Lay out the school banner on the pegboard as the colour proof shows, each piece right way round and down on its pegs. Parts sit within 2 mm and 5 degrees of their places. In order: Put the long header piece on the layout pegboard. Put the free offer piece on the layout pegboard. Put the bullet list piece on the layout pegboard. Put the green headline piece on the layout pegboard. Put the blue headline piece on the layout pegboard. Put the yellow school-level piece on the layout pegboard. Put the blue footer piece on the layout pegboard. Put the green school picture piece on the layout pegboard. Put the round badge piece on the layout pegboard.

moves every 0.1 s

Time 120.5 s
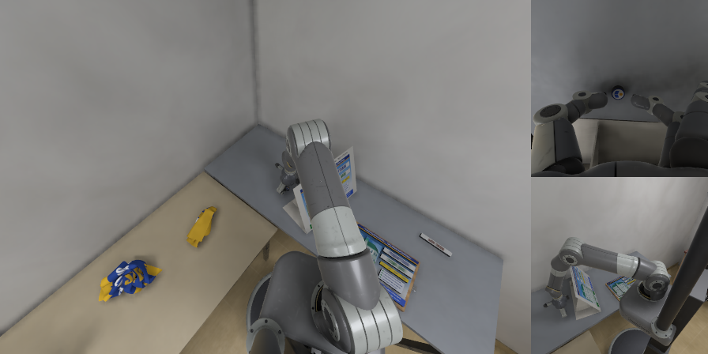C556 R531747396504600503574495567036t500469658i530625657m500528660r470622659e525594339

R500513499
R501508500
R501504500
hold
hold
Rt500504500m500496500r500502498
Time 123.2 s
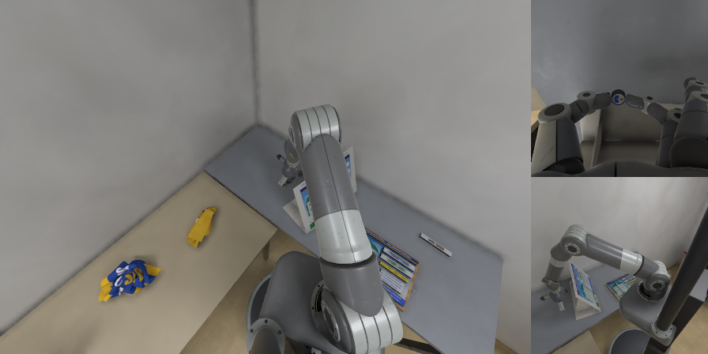C556 R532724396504600504575495566020t500476658i530610668m500519660r470609669e526577332

R512435499i500495503
R516436499499500500500
R520438498
R525440497499499500500
R531442495
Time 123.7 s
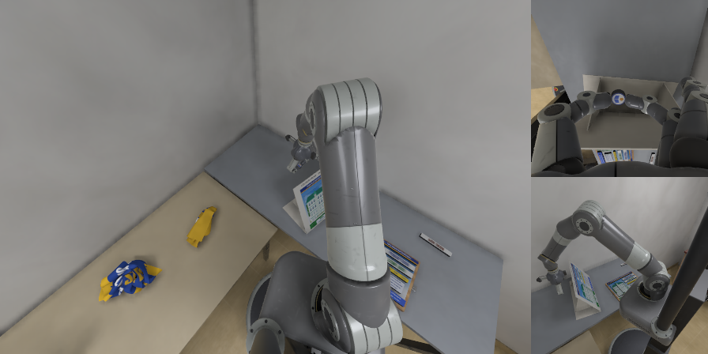C556 R542689395504600504574494566020t500476658i530606671m500519660r470608670e532555318

R537448490
R546459484499499500500
R553472478499498500500
R554490471498497500500
R552505464
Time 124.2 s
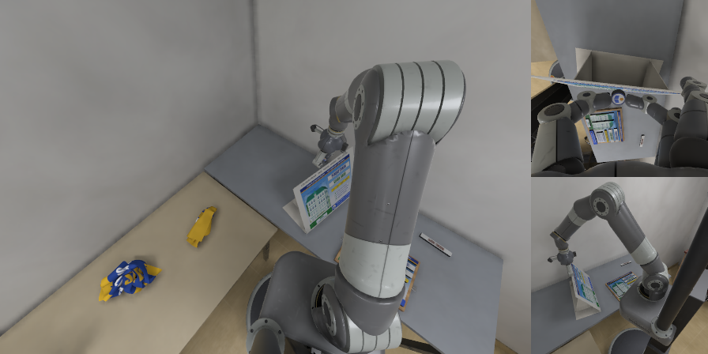C556 R567671384503600504572495569020t500476658i530606671m500519660r470608670e543543306

R546517459499498500500
R541524456500497500500
R536528454
R532530452499498499500
R528531450499498499500
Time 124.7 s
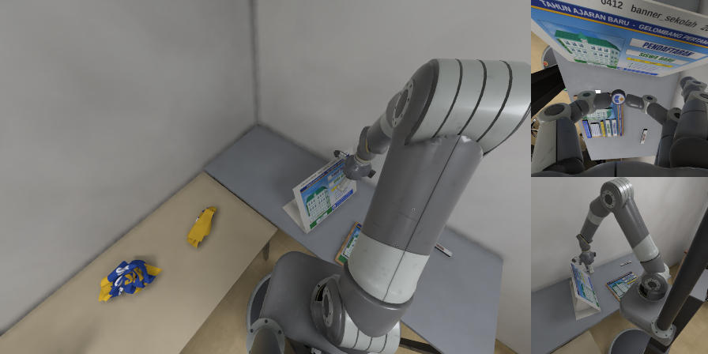C556 R589684360503600503569496572020t500476658i530606671m500519660r470608670e555541301

R526532449500498500500
R524532448500498500500
R523531447500498500500
R520530446
R519529445500499500500
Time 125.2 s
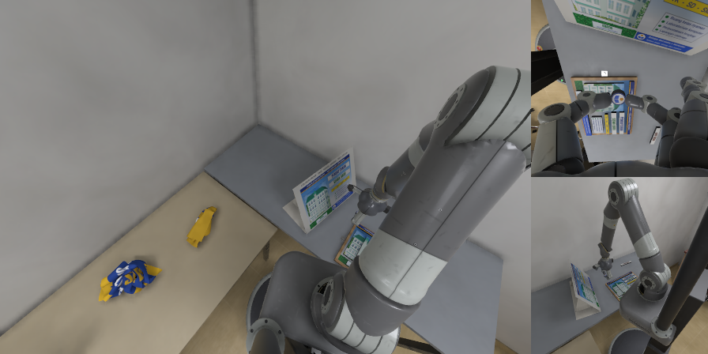C556 R602702331503600503566496575020t500476658i530606671m500519660r470608670e571543298

R518527446500499500500
R517526448500499500500
R515525449500499500500
R514525449
R515526447500499499500
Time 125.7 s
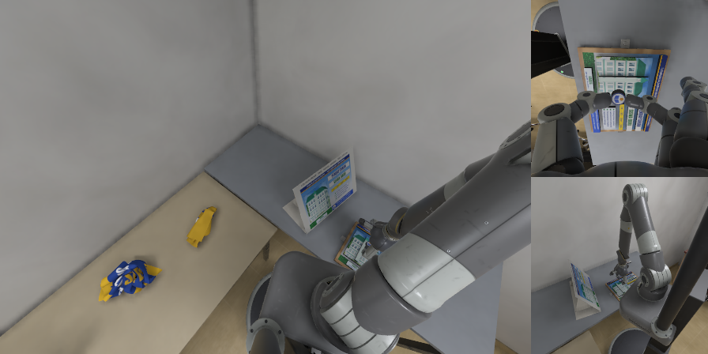C556 R611716302503600503565496576020t500476658i530606671m500519660r470608670e595550289

R515528444
R513530447
R511532452500500500500
R508531465e536531474
R505527480
